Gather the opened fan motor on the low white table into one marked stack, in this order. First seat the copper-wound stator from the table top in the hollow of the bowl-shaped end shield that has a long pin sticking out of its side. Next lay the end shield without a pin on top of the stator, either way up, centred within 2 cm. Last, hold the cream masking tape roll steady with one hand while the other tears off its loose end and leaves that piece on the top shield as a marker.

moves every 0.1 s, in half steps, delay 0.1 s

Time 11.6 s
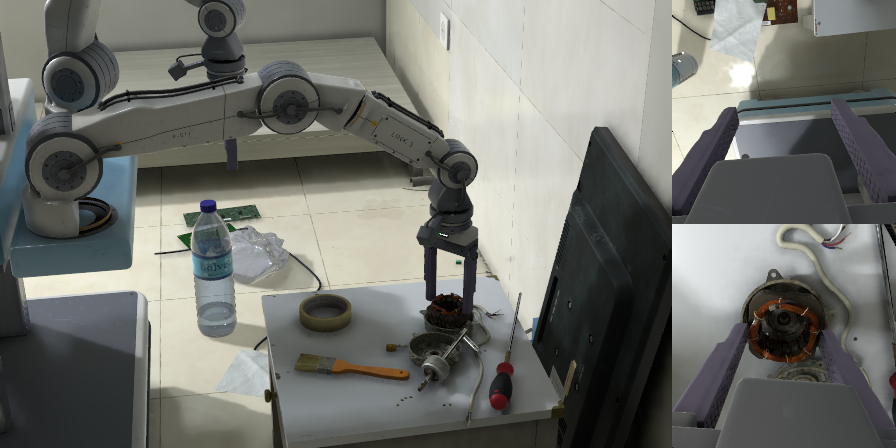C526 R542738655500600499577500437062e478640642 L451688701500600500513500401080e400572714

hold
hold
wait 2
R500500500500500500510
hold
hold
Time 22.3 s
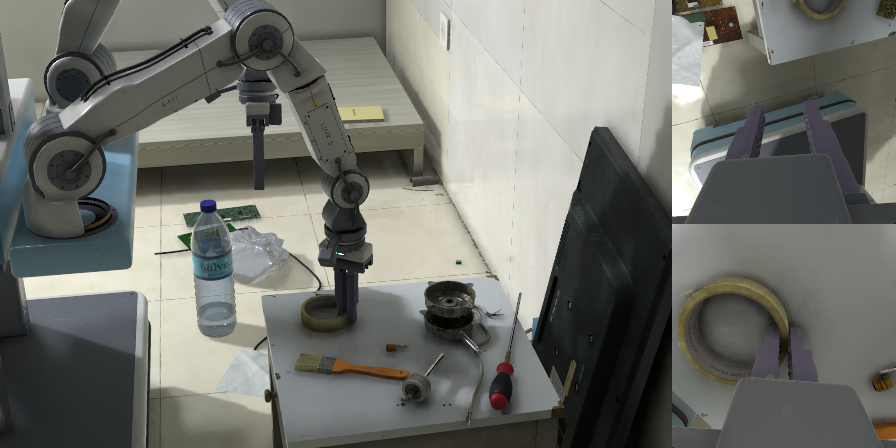C526 R499747661500600500589500454007e468617650 L462699695499596471506471404033e421579716

R496482498520514501500 L539534482474506501500
R496480496528518501500 L553550474464508500500
R498484496532520501500 L555552473460510500500
R496490496532518503500 L557552473458510498500
R496492496532518503500 L559552475458510498500
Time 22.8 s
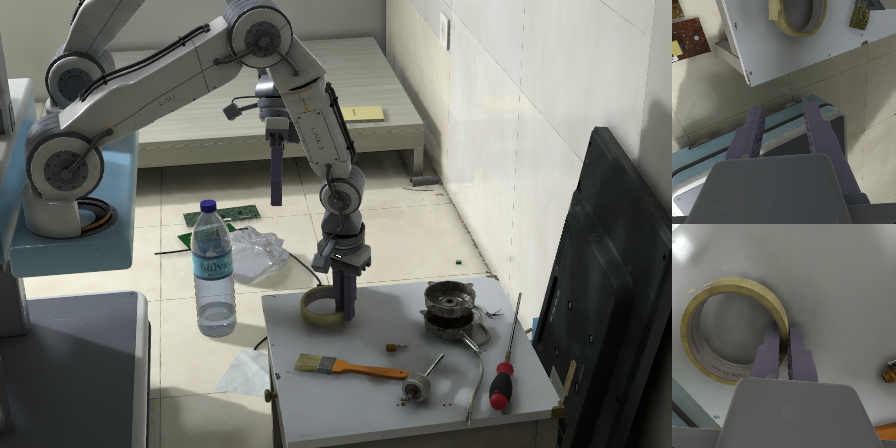C526 R498744660500598518583510445007e469614642 L472709690496586449501449414033e439590720

R498492498532518501500 L557550475460508498500
R498492500532520501500 L557550475460508498500
R498490500532520501500 L555548475460508498500
R496490500532520501500 L555548475458510498500
R496488500532518501500 L555548475458508498500
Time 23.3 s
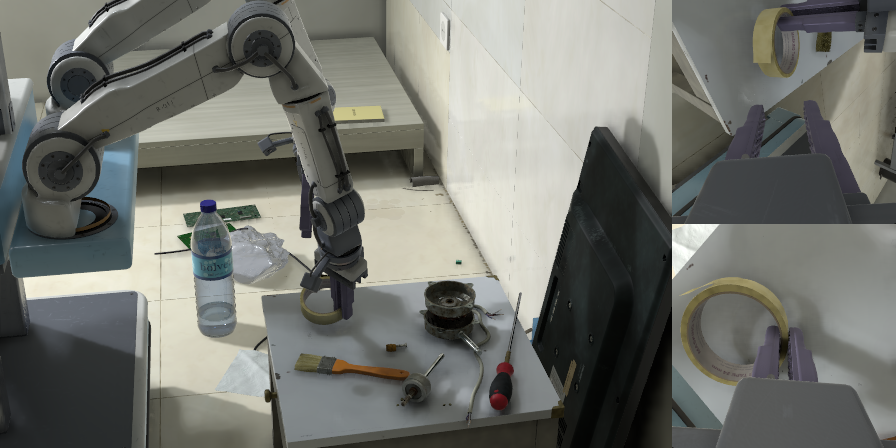C526 R498742660502592538575524438007e470614634 L483718685492570429496428431033e453606726

R498488500530518501500 L553546476462508498500
R498492500522512501500 L539532484474506499500
R500496500 L520516493486502499500
L506504498
hold
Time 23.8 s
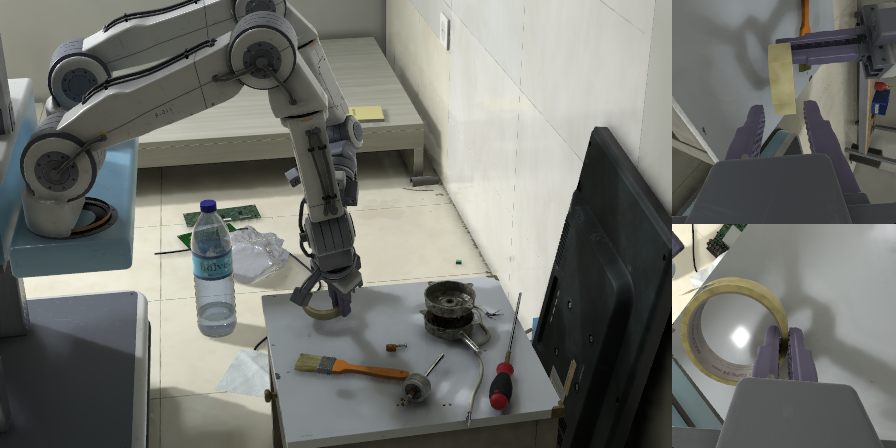C526 R497740660507585553569534436007e472616626 L492726682489553416493415448033e464628730

hold
L497512484
L495522470
L494526464500498500500
L495520470
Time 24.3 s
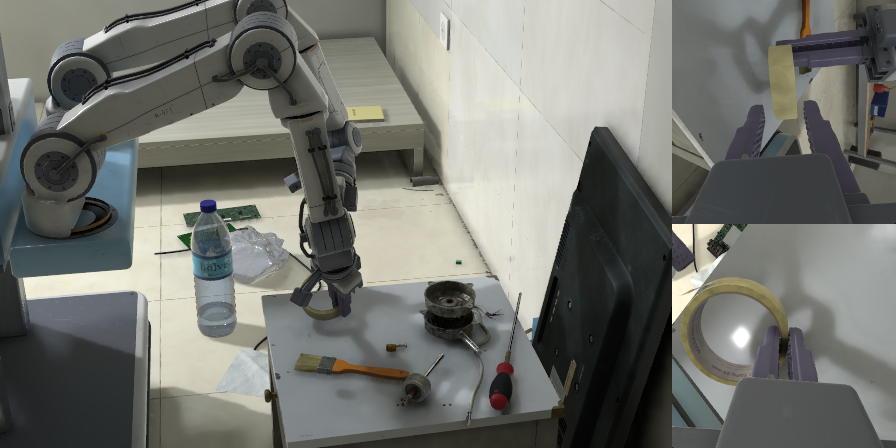C526 R497740660506585553569534436007e472616626 L491728679489553416493415448033e464629728

L497512482
L498506490
hold
hold
hold
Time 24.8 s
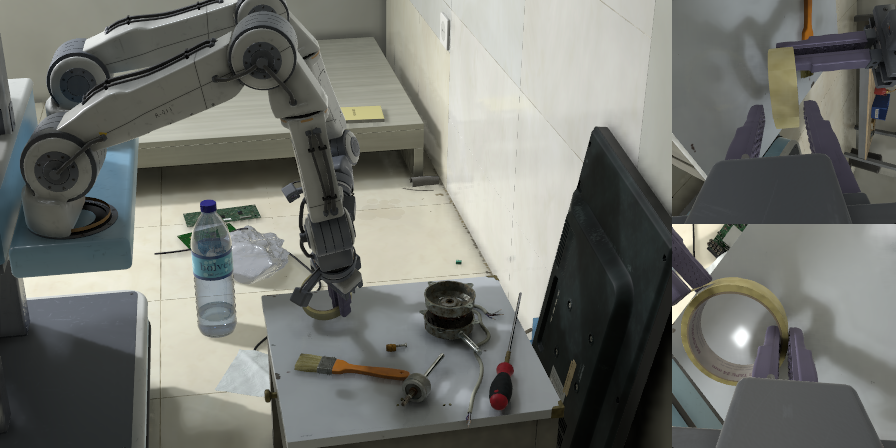C526 R497740660506585553569534436007e472616626 L491730675490553416493415448033e465630726

L500500500500500500486
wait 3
L500500500500500500496
hold
hold
L500496504
L502494510
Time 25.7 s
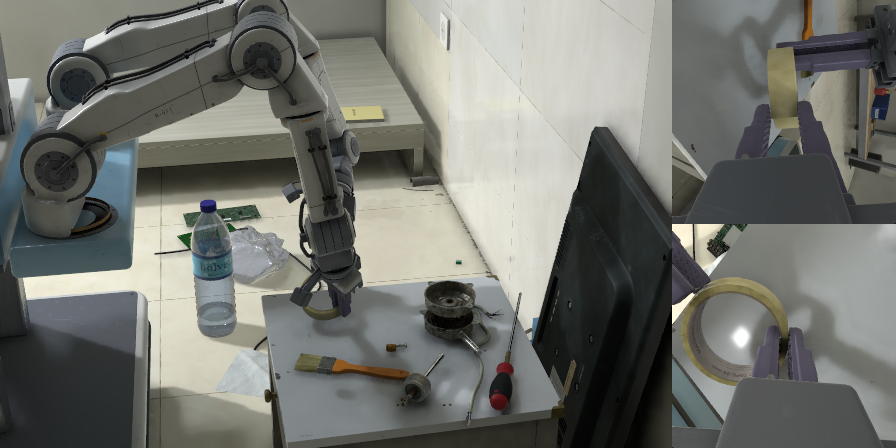C526 R497740660506585553569534436007e472616626 L491730675490553416494415448023e465630726

L501488516
L503486522
L503482528
L503482530
L503486522
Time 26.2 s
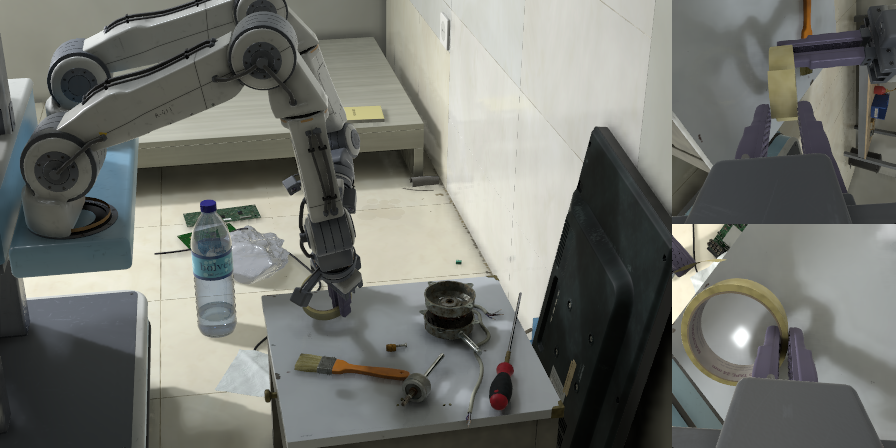C526 R497740660506585553569534436007e472616626 L491727680490553416493415448023e464628729

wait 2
L500498500
hold
L504500498502502500500
L523502487512506493500
L543502476525510485500
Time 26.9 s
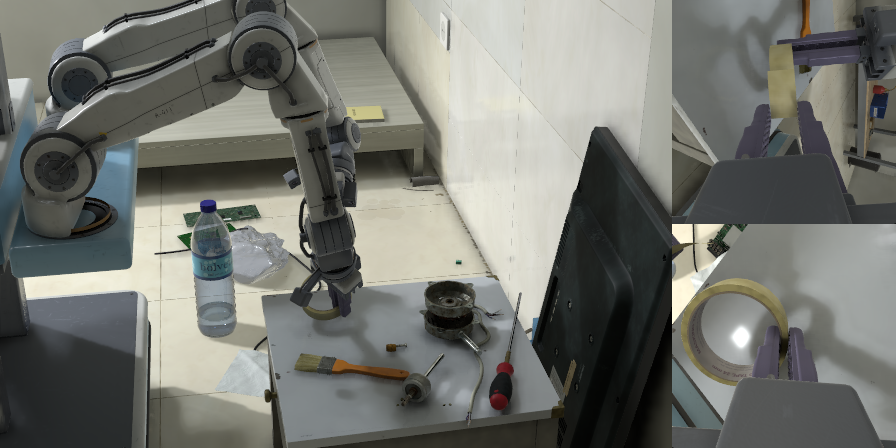C526 R497740660506585553569534436007e472616626 L491726682490553416493415448023e464628730

L560502467533514477500
L568502465537514476500
L570502465537514474500
L570500465535514474500
L568500465535514474500
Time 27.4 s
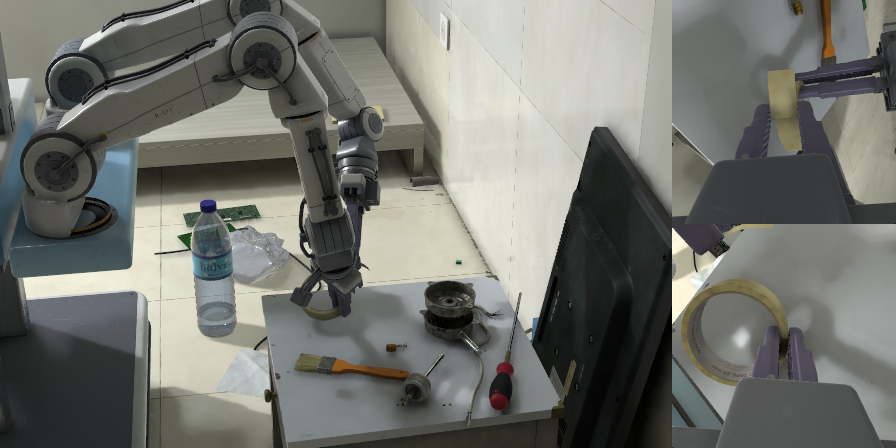C526 R497740660506585553569534436007e472616626 L503727675491571430477430432023e463624719

L568500465535516476500
L570498467537514476500
L572498467537514476500
L570498467535514476500
L570498467535516476500
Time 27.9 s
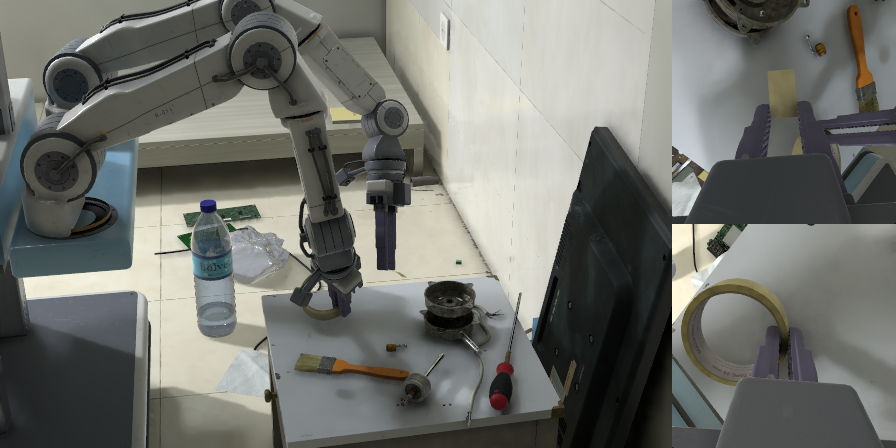C526 R497740660506585553569534436007e472616626 L518727668500588452458456421023e462623706

L570498467535516474500
L572496467537514474500
L572496467537514474500
L567496469535512476500
L547498478525510483500
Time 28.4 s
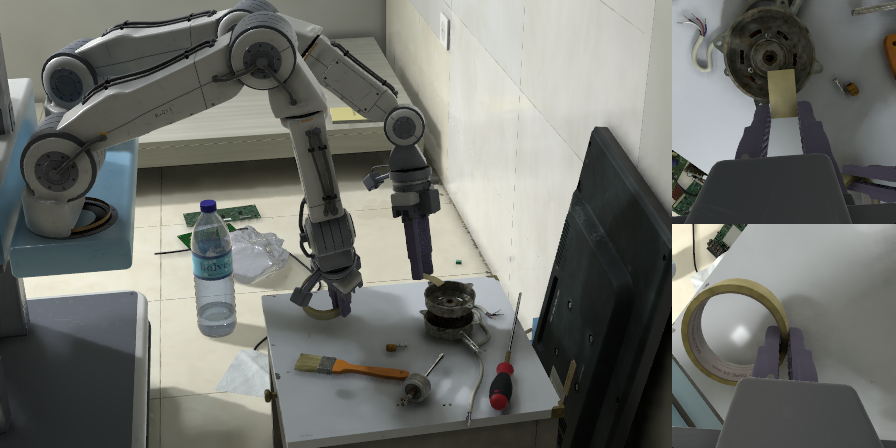C526 R497740660506585553569534436007e472616626 L533726661513596476443487419023e462631695

L525498489
hold
hold
hold
L500520500
L500540500498500500500
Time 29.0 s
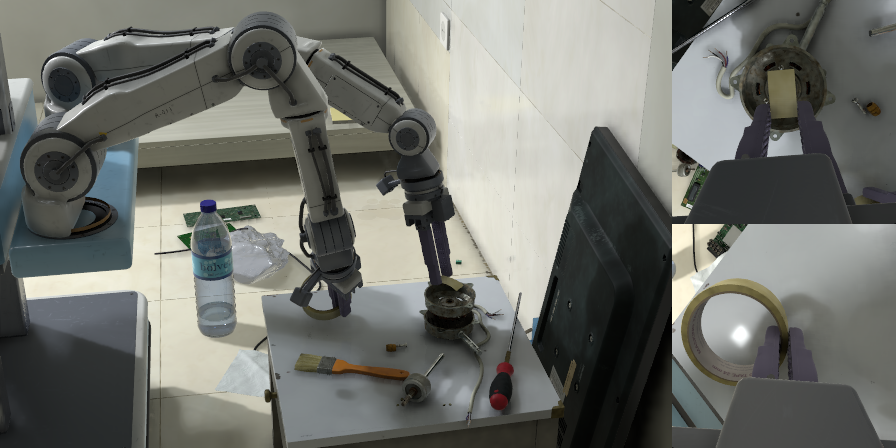C526 R497740660506585553569534436007e472616626 L539726658519597486439500421023e462637690

L500550500
L502540500
L500524500
L500512500
hold
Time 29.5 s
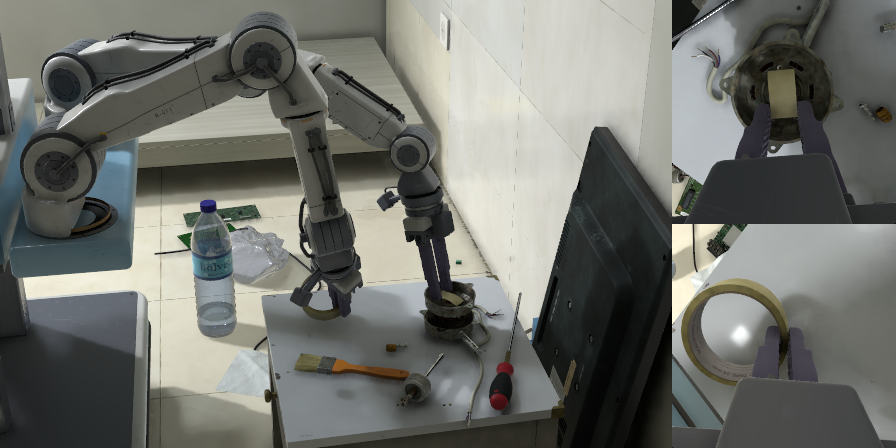C526 R497740660506585553569534436007e472616626 L539734658519597485439500421023e463642690

hold
hold
L500498500500500500510
L500498500500500500508
hold
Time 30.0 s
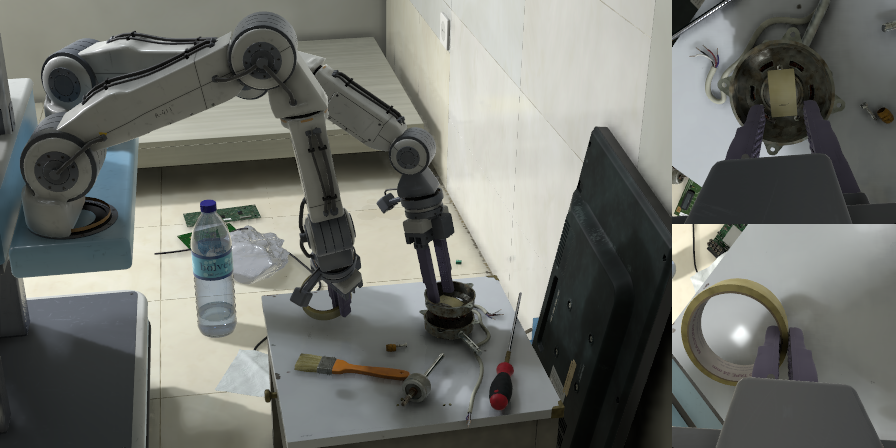C526 R497740660506585553569534436007e472616626 L539734658519597485439500421032e463642690

L500500500
L500482500
L500452500
R500502498492500500500 L491428518
R498508496480500501500 L474426547
R496512496466500504500 L456438582
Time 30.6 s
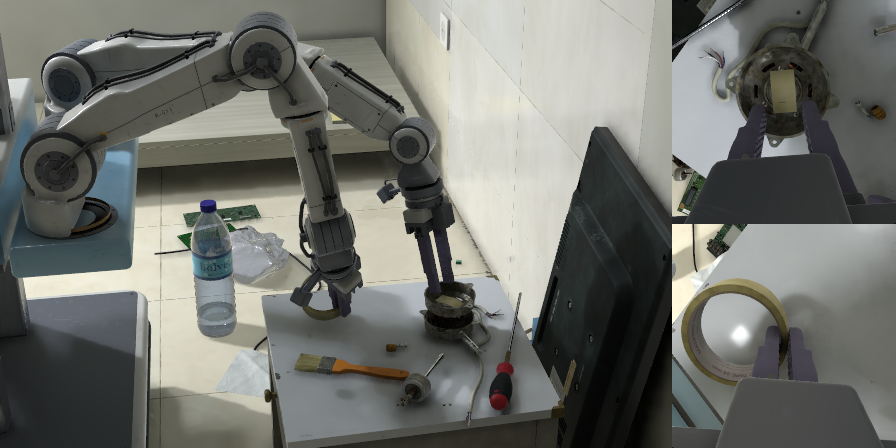C526 R497741660506585552569534436007e472616626 L539728658519597485439500421031e463637690

R496512496458500508500 L445454606
R500510494456500508500 L438464619
R502510494458500504500 L434468623
R502510496462500502500 L434470623
R502506498464500500500 L434470623
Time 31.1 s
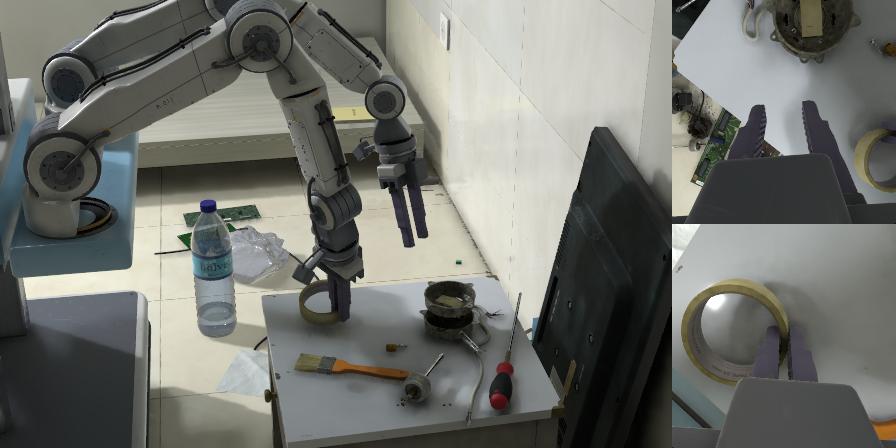C526 R497743659502596526568518429007e469613638 L528717679520597485439500421031e457613702

R502508498468502503500 L445476602
R500516498470502503500 L465484562
R500518496476502503500
R500514496484500501500
hold
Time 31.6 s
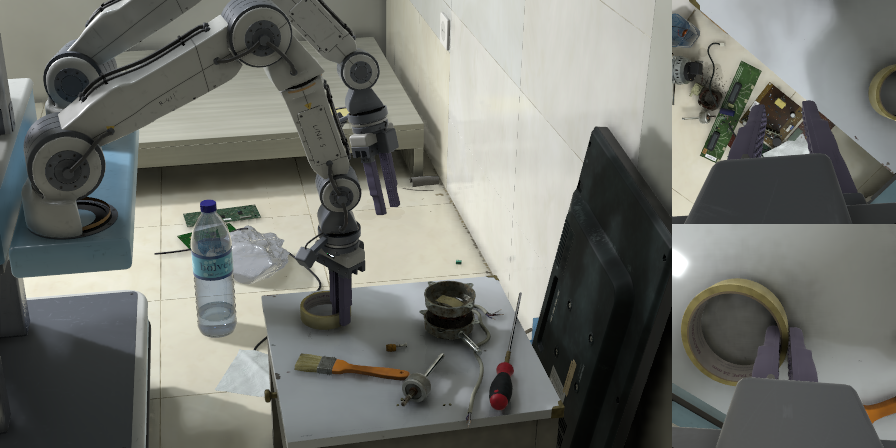C526 R497746658500600503568502426007e468615647 L518713698519597485439500421031e451602712

hold
hold
hold
R498500500500500500523
L500500500
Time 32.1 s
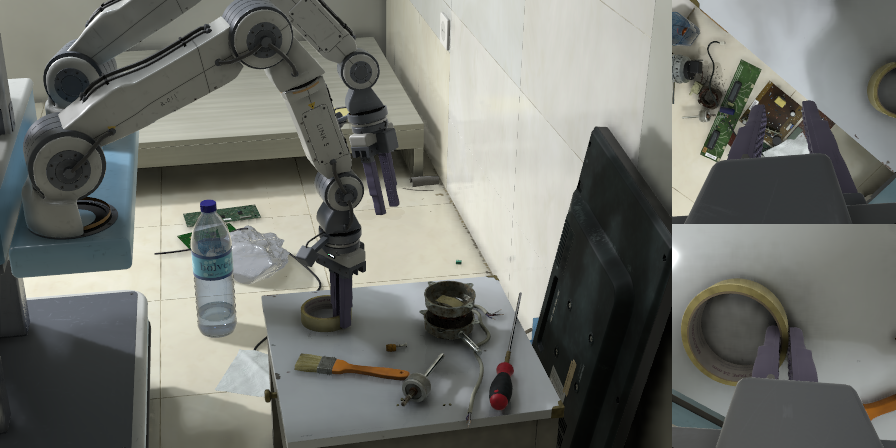C526 R497747658500600500568500426007e468616649 L518713698519597485439500421031e451603712

hold
hold
R500476498
R502432496
R505394480
R506380458
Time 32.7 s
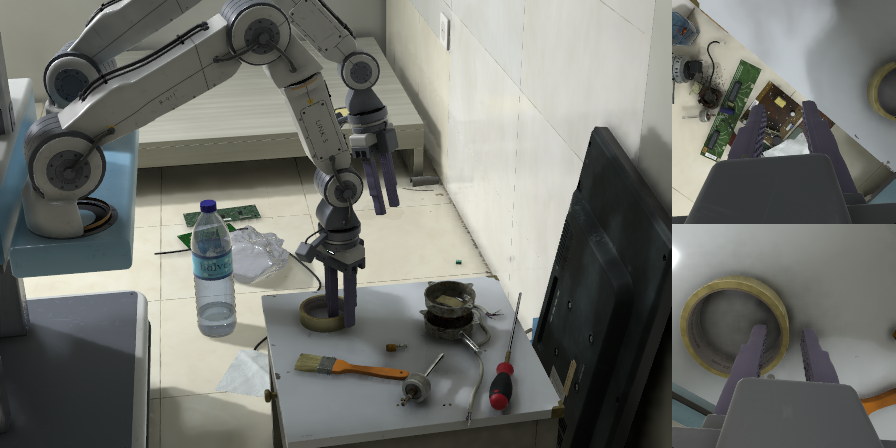C526 R497743658500600500568500426030e466613648 L518713698519597485439500421031e451603712

R506404450
R504444464
R501478484
hold
hold
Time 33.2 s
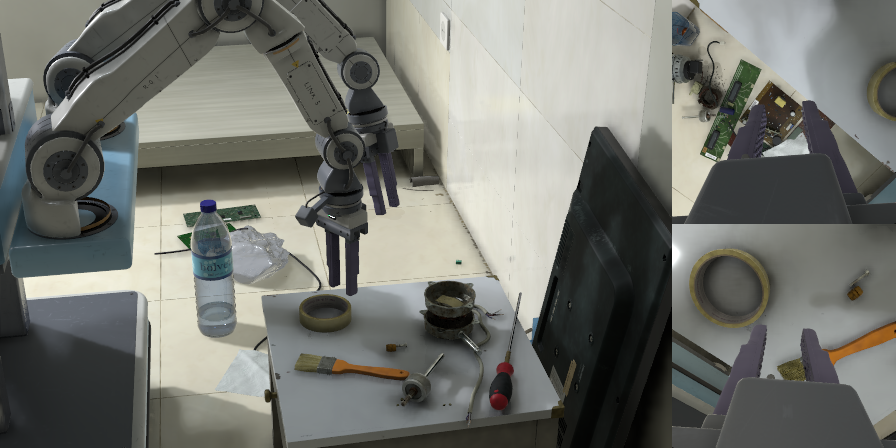C526 R498725651500600500568500426030e459600641 L518713698519597485439500421031e451603712

hold
R522504467500494500530
R541508432500488500500
R559512403500482500500
R561514397500480500500
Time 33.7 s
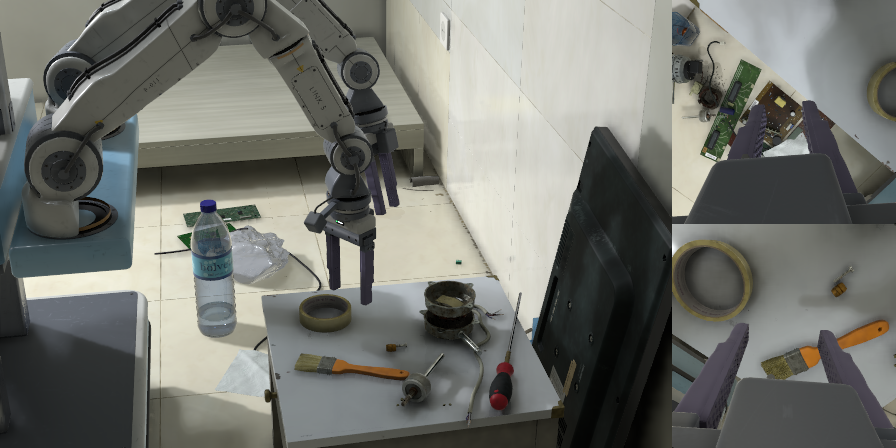C526 R502726644500600500571500429060e460601638 L518713698519597485439500421031e451603712

R563514395500480500500
R561512395500480500500
R561512395498480500500
R561512395498480500500
R561512397498480500500
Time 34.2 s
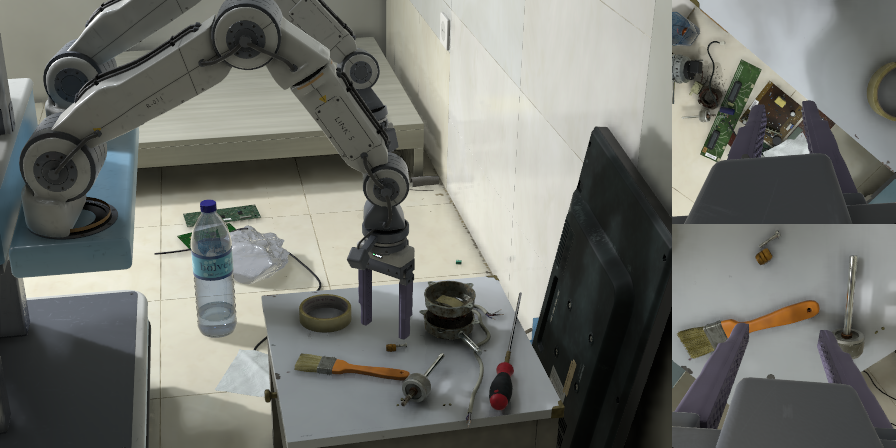C526 R515729622500600500580501441060e467608624 L518713698519597485439500421031e451603712

R559512403500480498500
R541508432500486498500
R522504463
hold
R500500498
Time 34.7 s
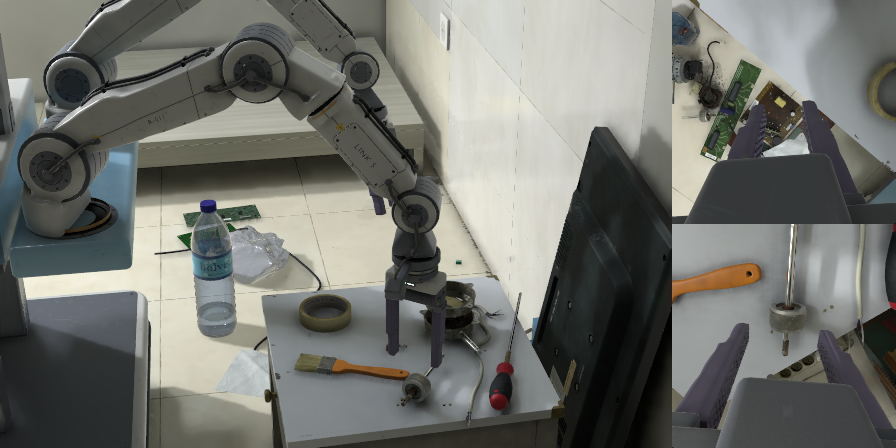C526 R524731606500600500586500450060e471617614 L518713698519597485439500421031e451603712

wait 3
R500500502
hold
hold
R504536502500496500492
R506568502500492500500
